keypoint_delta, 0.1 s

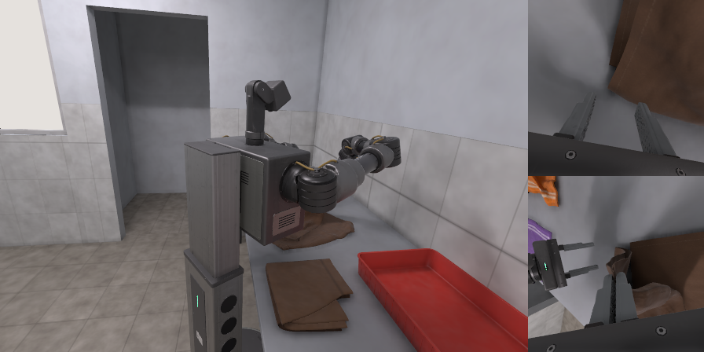R 375 426 1272, -18 83 52, 61 51 -60, 3. L 285 555 1410, 35 85 -40, -75 0 -66, 50. Base. Camera 638, 1 30 95, 100 -4 0

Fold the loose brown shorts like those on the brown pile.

R512503488506505494501500499 L500500500 B500500500
